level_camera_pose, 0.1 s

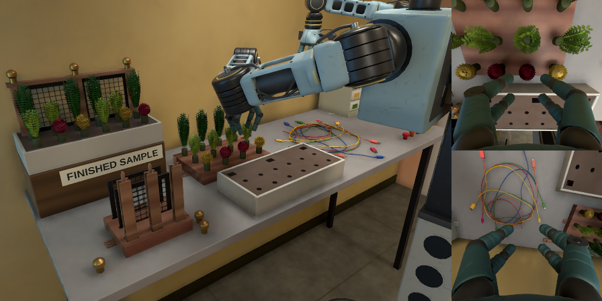R 309 251 1308, 0 100 0, -69 0 -73, 39, tips 19 -28 131, 19 27 131, -19 27 131, -19 -27 131. L 60 405 1075, 0 100 -2, 80 1 59, 40, tips 19 29 131, 19 -28 131, -19 -28 131, -19 28 131. Base. Camera 552, 0 41 91, 100 0 0
R577563577500600500431500427039t500500500i500500500m500500500r500500500 L515601519500600498580501559040t500500500i500500500m500500500r500500500 B500500500

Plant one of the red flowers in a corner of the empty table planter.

L515612520500600500580500559041
